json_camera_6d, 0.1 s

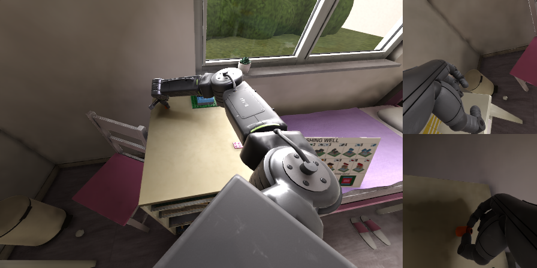R -195 -158 755, 27 43 86, -63 -59 50, 5, tips 15 25 90, 16 49 92, 5 37 57, -8 34 51, -17 33 47. L -585 228 206, 1 67 74, 77 47 -43, 22, tips 14 -16 90, 13 -63 92, 5 -37 63, -8 -34 55, -18 -33 50. Base. Head -45 48. Camera 1294, 0 -67 -74
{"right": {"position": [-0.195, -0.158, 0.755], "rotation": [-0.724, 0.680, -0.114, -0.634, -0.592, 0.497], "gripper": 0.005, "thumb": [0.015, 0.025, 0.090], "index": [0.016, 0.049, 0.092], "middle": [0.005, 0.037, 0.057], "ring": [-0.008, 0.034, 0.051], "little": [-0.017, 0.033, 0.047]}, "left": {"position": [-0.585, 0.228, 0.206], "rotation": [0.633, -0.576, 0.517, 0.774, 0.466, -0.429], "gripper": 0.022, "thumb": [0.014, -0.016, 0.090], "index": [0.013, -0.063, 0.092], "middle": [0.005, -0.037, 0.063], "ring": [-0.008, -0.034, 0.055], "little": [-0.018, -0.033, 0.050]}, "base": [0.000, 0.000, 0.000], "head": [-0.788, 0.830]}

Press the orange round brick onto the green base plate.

{"right": {"position": [-0.134, -0.175, 0.752], "rotation": [-0.588, 0.781, -0.213, -0.781, -0.478, 0.402], "gripper": 0.000, "thumb": [0.016, 0.033, 0.087], "index": [0.017, 0.040, 0.087], "middle": [0.005, 0.037, 0.055], "ring": [-0.008, 0.034, 0.051], "little": [-0.017, 0.033, 0.046]}, "left": {"position": [-0.584, 0.228, 0.205], "rotation": [0.633, -0.575, 0.518, 0.774, 0.466, -0.429], "gripper": 0.022, "thumb": [0.014, -0.015, 0.090], "index": [0.013, -0.063, 0.092], "middle": [0.006, -0.037, 0.062], "ring": [-0.008, -0.034, 0.055], "little": [-0.018, -0.033, 0.049]}, "base": [0.000, 0.000, 0.000], "head": [-0.787, 0.830]}
